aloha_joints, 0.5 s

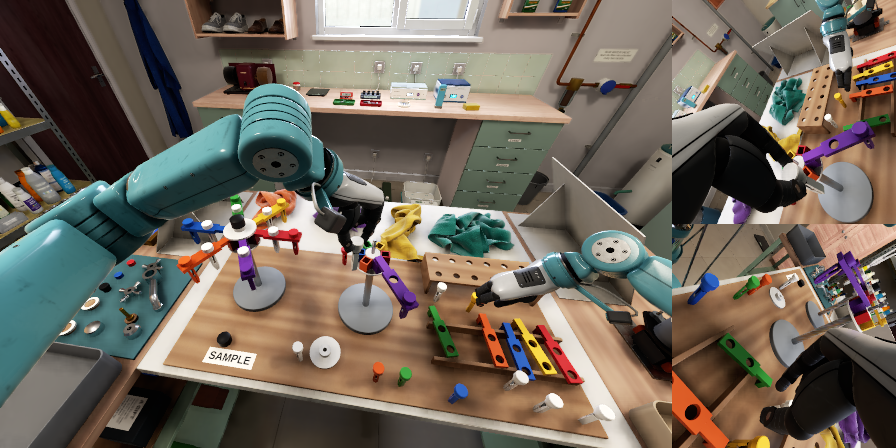R joints 52 58 -54 89 103 -67 -84, 476 -284 143, 23 3 -97, -12 99 1, 12, tips 15 28 124, 15 66 126, 6 44 74. L joints 82 26 -61 119 65 -89 41, 424 18 345, 1 0 -100, -73 69 0, 8, tips 15 -31 124, 15 -64 125, 6 -44 66. Torso joints 366. Base. Head 8 41. Camera 133 12 631, 75 10 -65, 14 -99 0
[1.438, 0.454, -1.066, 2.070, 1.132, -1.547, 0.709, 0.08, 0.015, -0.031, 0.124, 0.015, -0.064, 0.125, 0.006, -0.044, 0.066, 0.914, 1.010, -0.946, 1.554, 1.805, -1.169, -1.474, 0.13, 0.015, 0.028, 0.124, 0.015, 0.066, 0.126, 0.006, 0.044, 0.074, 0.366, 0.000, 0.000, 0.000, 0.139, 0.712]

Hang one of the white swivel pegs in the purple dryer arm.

[1.461, 0.193, -1.199, 1.914, 0.904, -1.626, 0.997, 0.00, 0.015, -0.036, 0.123, 0.016, -0.058, 0.124, 0.006, -0.044, 0.066, 0.845, 0.903, -0.945, 1.273, 1.796, -1.124, -1.646, 0.12, 0.016, 0.028, 0.124, 0.015, 0.066, 0.126, 0.006, 0.044, 0.073, 0.366, 0.000, 0.000, 0.000, 0.139, 0.712]
